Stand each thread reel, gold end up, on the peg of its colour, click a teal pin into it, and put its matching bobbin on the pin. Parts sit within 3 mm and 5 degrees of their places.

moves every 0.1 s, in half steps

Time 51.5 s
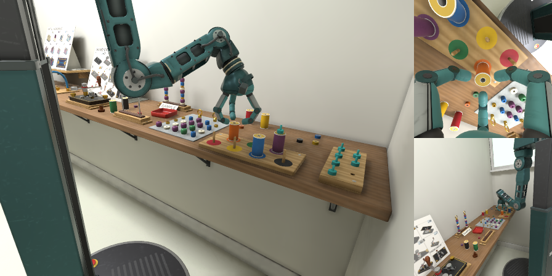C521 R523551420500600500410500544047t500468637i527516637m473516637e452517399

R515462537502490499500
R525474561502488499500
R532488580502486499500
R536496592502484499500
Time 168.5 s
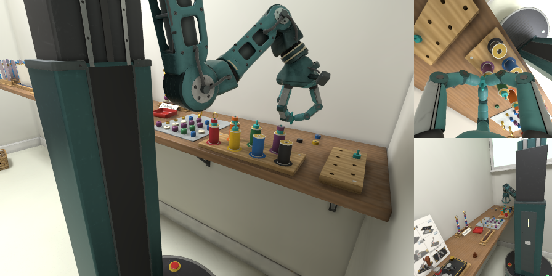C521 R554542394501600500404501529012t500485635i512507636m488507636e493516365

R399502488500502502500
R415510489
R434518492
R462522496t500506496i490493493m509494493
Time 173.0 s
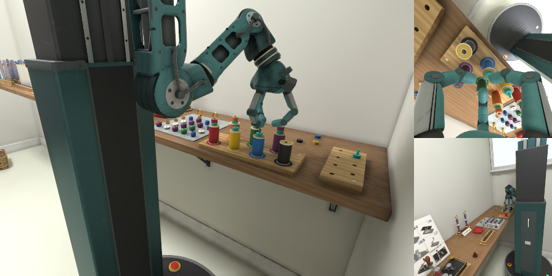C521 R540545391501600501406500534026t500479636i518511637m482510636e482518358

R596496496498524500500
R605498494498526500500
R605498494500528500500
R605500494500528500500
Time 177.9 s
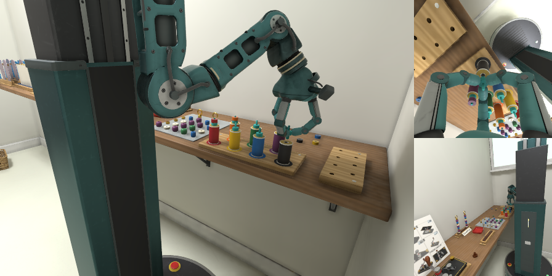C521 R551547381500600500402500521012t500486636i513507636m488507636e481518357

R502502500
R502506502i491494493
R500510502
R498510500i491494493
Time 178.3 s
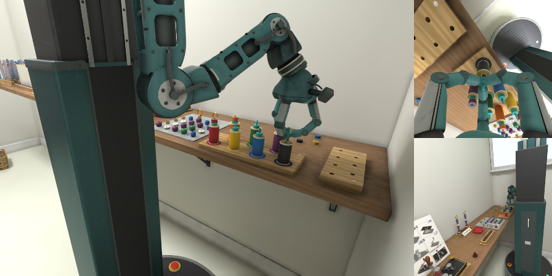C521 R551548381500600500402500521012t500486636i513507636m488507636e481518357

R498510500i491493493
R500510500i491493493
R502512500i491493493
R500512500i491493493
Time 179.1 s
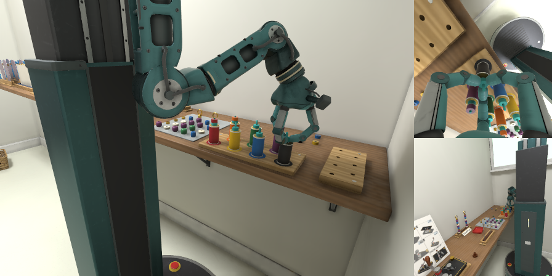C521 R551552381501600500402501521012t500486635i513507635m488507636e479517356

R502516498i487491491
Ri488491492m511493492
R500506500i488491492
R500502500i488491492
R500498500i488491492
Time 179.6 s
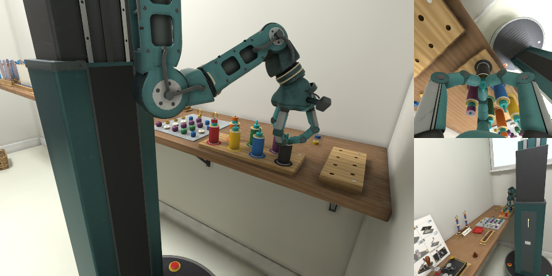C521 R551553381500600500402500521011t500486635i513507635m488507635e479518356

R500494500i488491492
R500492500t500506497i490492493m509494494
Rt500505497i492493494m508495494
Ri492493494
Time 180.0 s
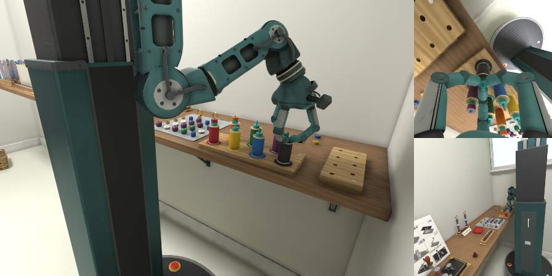C521 R551551381500600500402500521012t500486636i513507636m488507636e479518356

Ri492493494m508495494
Ri492493494
Ri492493494
Ri492493494
Ri492493494
Ri492493494
Ri492493494
Rt500504498i494495496m506496496
R500504500t500501499i498498499m502499499
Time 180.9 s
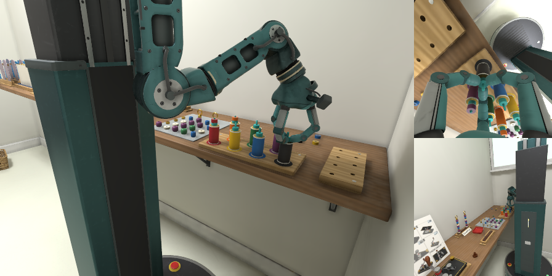C521 R551551381500600500402500521012t500486636i513507636m488507636e479518356

R500506500t500499500i501500500m499500500
Rt500499500m499501500
R500498500t500498500i501501500m498501500
R500484500t500498500i502501500m498501500
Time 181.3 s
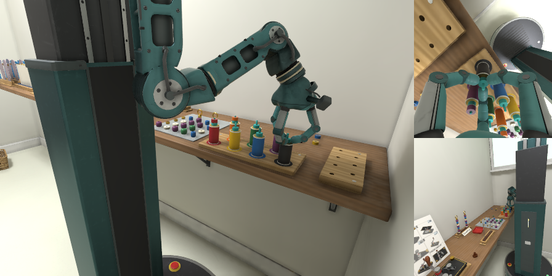C521 R551552381500600500402500521017t500483636i515508637m486508637e479518356

R502470502t500493500i505503500m494503500
R513460515t500490501i509505500m491505500
R528460530t500491500
R549474549500502500500m494503500
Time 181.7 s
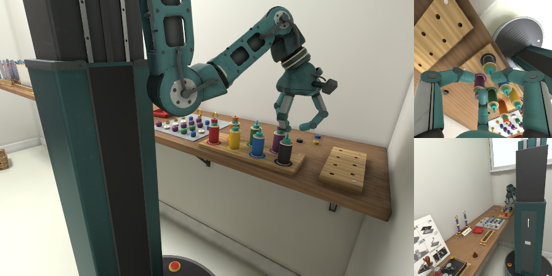C521 R555544385501600500402501521035t500474637i522513637m478513636e485517359

R564492566
R572498575500504500500
R573500577
R576502575
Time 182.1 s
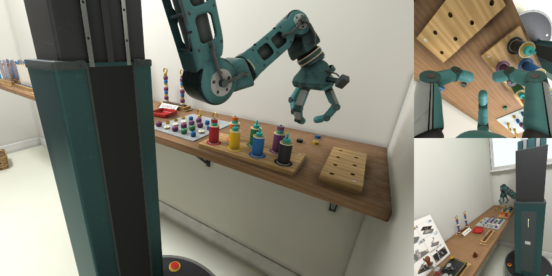C521 R571544401500600500403500523038t500472636i524514637m476514636e501514370

R574506575500502498500
R572514574500504498500
R570526572
R562544560502502498500
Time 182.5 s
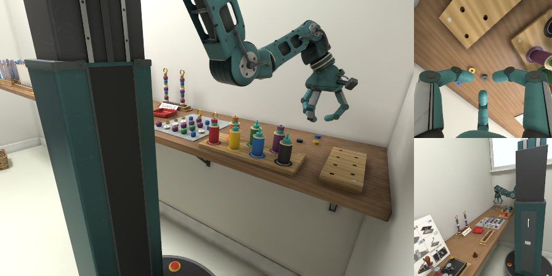C521 R586548417500600499403500525038t500472636i524514637m476514636e516506382

R549558549502502498500
R528564530502502498500
R513560515502502498500
R504548502
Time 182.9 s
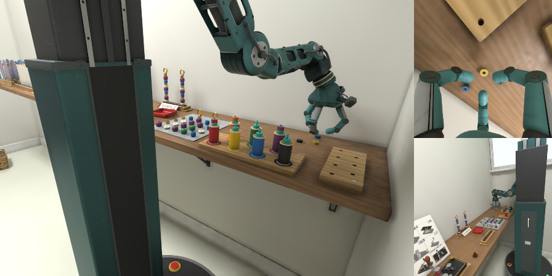C521 R591561422500600499404500526038t500472636i524514637m476514636e522501387

R500532500
R498518498
hold
hold
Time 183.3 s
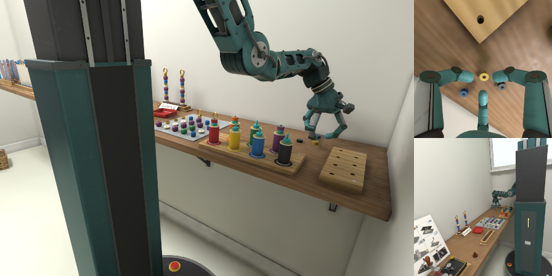C521 R591564422500600500404500526038t500472636i524514637m476514636e521501387

hold
R498510500t500505500i497498500m503498500
R496520500t500506500i495497500m504498500
R496526500m504498500
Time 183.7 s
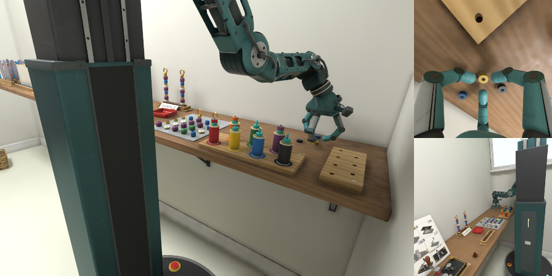C521 R591566422501600500403501526031t500477636i521512637m479512636e521501387

R498524500t500504500i495497500m504497500
R500518500i495497500m504498500
R500510500t500503500i495497500m504498500
R500504500t500503500i495497500m504497500
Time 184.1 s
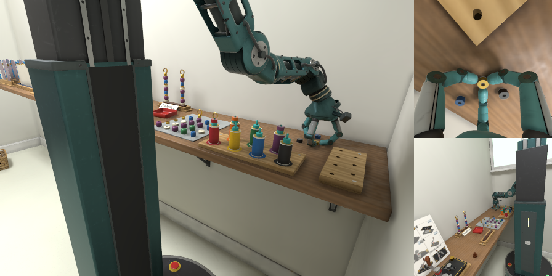C521 R591570422501600500404501526021t500481636i515509637m483510636e522501388

Rt500504500i495497500m504497500
Rt500504500i495497500m504497500
R500500500t500500499i498499498m502499498
R500486500t500503497i495497495m506497495
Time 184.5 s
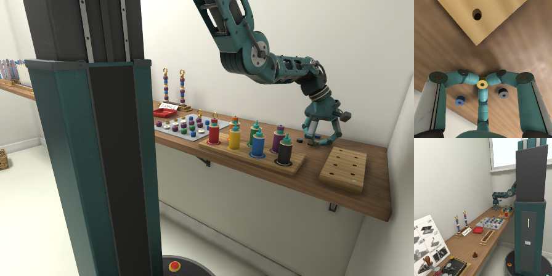C521 R591569422500600500404500526017t500482637i513507637m485509637e522501388

R498468500t500506495i491495492m509495492
R494444500500496500500t500507495i490494493m510494493
R488426497500494500500t500506496i491495494m509495494
R474412492500494500500
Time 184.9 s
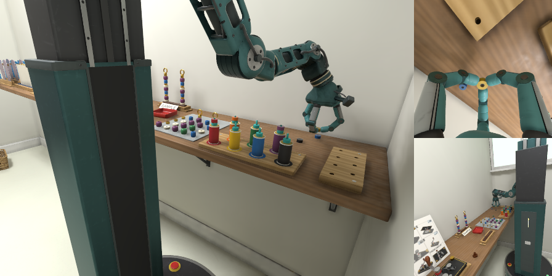C521 R589556422501600500403501524015t500483635i512507636m486508635e519503386

R455412485500492502500
R433422480500492502500
R415438475498492502500
R402460472498492502500
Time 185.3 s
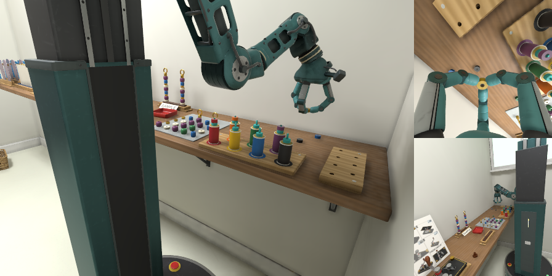C521 R574541417501600500402501518015t500483635i512507636m486508635e511508382

R396478470498492502500
R392490467500492502500
R392498467500492502500
R392502467498490502500
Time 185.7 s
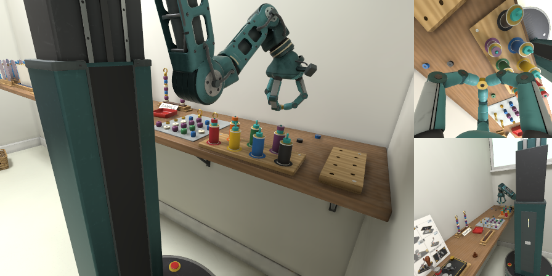C521 R554539412501600501401501513015t500483635i512507636m486508635e496515372

R392502467498490502500
R394502467500492502500
R398504470500494502500
R411510475500494502500
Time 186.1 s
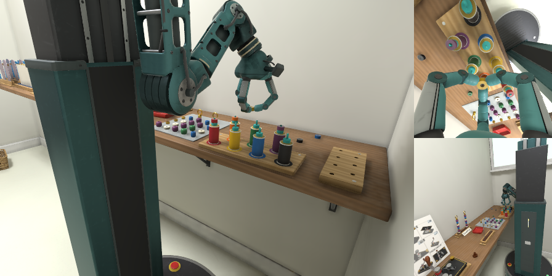C521 R529539404501600500400501506015t500483635i512507636m486508635e483518359

R431516480498494502500
R461522488
R484522495500498502500
R496518500
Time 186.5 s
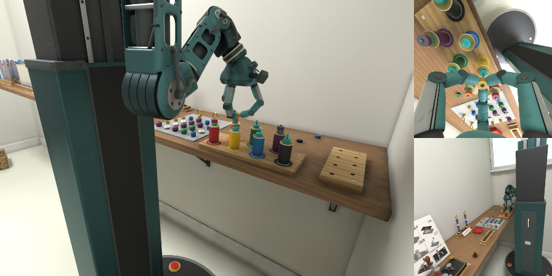C521 R522543402501600500400501503015t500483635i512507636m486508635e478517351

R500510502
R500506500
hold
hold
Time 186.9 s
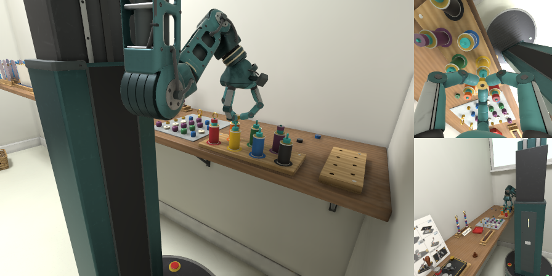C521 R522544402501600500400501503015t500483635i512507636m486508635e478517350

hold
R500502500
R498508498
R498512498
R498512498
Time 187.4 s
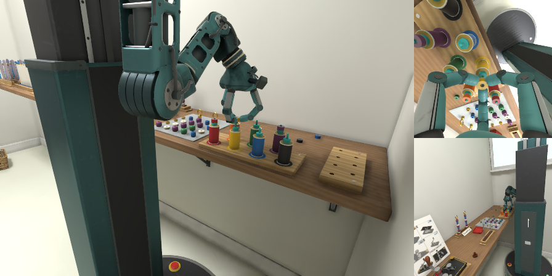C521 R521546401501600500400501503015t500483635i512507636m486508635e477517349

R500510500
R500510500
R500512500
R500512500
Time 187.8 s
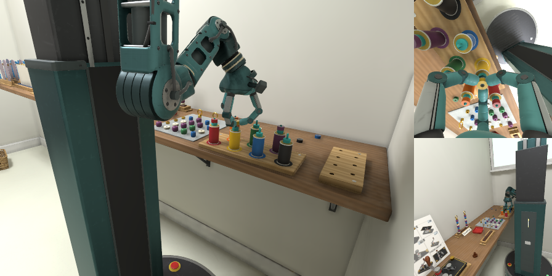C521 R521549401501600500400501503015t500483635i512507636m486508635e476517348

R500512500
R500510500
R500508500t500505497i490494493
R500506500
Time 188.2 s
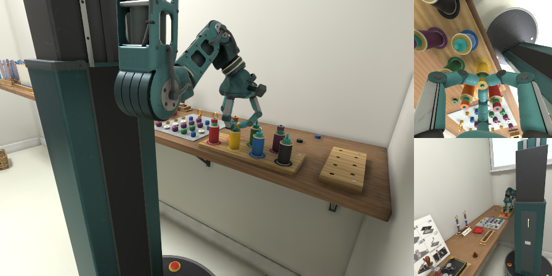C521 R521550401501600500400501503015t500483635i512507635m486508635e476517347

hold
R500502500
hold
Rt500503498i495497496m505497497
R500500500t500501500i499500500m501500500
Rt500499500i501500500m499500500
Rt500498500i501501500m499501500
R500500500t500498500i502501500m498501500
R500498500t500497500i502501500m498501500
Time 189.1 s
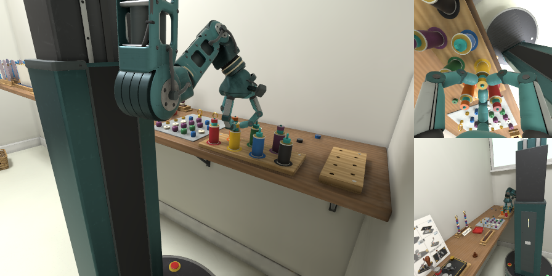C521 R521550401501600500400501503019t500481635i514508636m484509635e476517347

R500492500t500492500i509505500m492504500
R500478500t500492501i509505501
R501470510m494503501
R506470534500502500500t500498501
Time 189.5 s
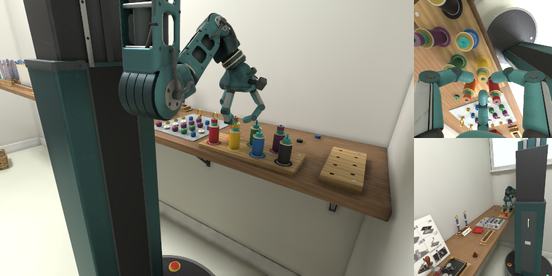C521 R521546403501600500400501504037t500473636i523513636m477513636e477517349

R508478561
R511490583500502502500
R514500595500502500500
R514504599500504500500
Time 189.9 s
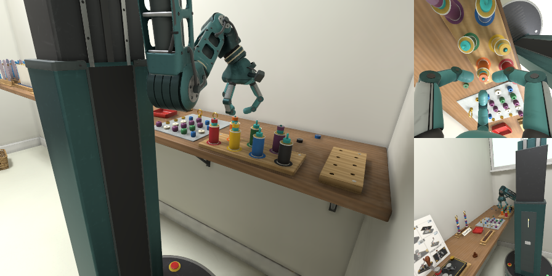C521 R524544421501600500400501505038t500473636i523513637m477513636e484517365

R512510599
R512520599502502500500
R512534591502504500500
R511550577
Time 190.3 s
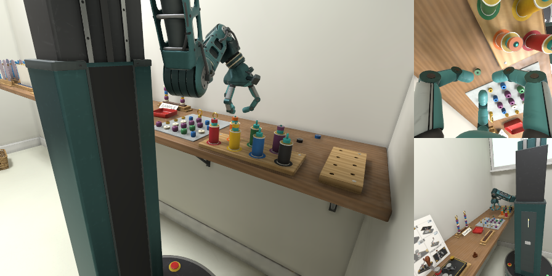C521 R527550441500600499400500508038t500473636i523513637m477513636e489513382

R509560555502502500500
R504562530502502500500
R501554510
R500540502
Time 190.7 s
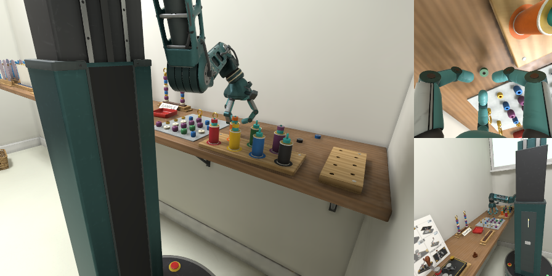C521 R528561447500600499400500509038t500473636i523513637m477513636e490512386

R500526498
hold
hold
hold
hold
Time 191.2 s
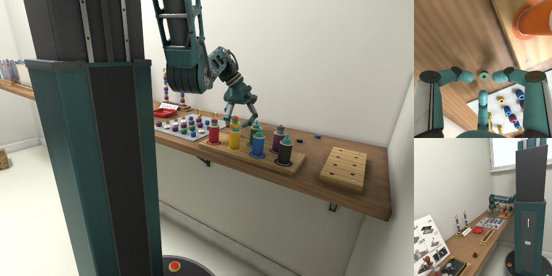C521 R528564447500600500400500509038t500473636i523513637m477513636e490512386

R498510498t500507500i496497500m504498500
R496520498
R496524496i495497500m504498500
R498522498t500503500i495497500m504497500
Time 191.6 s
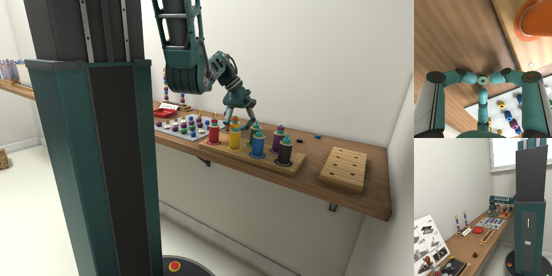C521 R527568446500600500400500509027t500479636i519511637m480511636e490512385

R500518498t500502500i495497500m504498500
R500510500t500503500i495497500m504498500
Rt500503500i495497500m504497500
R500502500500500498500t500504500i496497500m504498500
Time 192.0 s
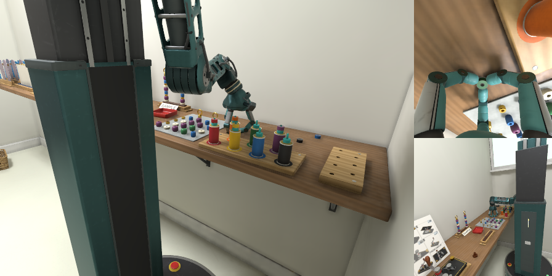C521 R527570446500600500400500509018t500482637i513508637m485509637e490512385

Rt500499500i499500500m504497500
R500500500t500501498i497498497m503498497
R500488500t500505496i493496494m507496494
R500472498t500508495i490494492m509495492
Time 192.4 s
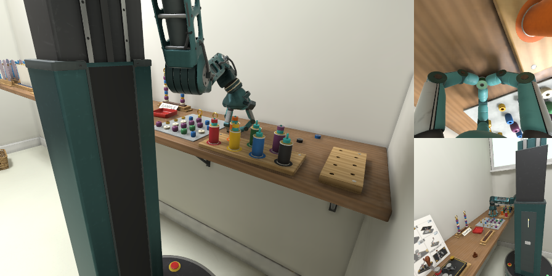C521 R527569446501600500400501509016t500482636i513507636m486508636e490512385

R500452496m508495494
R502438492500498500500
R505424482
R508416468498498502500
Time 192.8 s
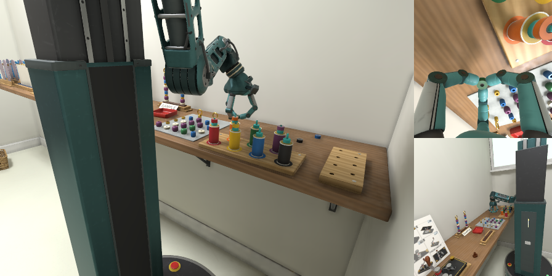C521 R528556444501600500400501508015t500483635i513507636m486508635e490513384

R513422451498496502500
R520432433
R523450417500498500500
R524466409500498500500
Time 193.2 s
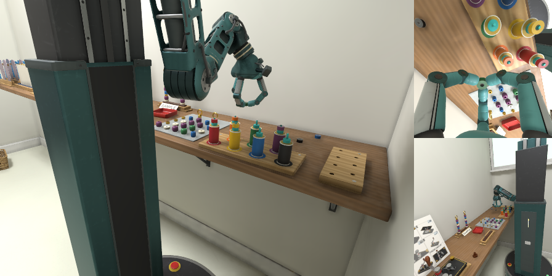C521 R531541431500600501400500506015t500483635i513507636m486508635e490514378

R526482407498496500500
R525492411
R520506427498498500500
R513516445
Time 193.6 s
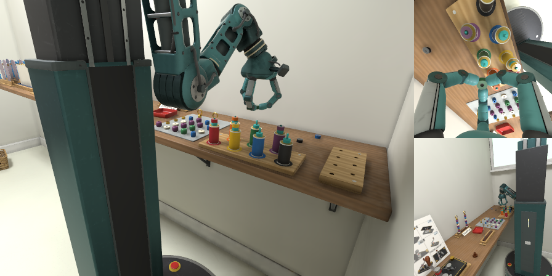C521 R537540411500600500400500504015t500483635i513507636m486508635e488517367

R508520468
R503520488
R502516500
R500510502
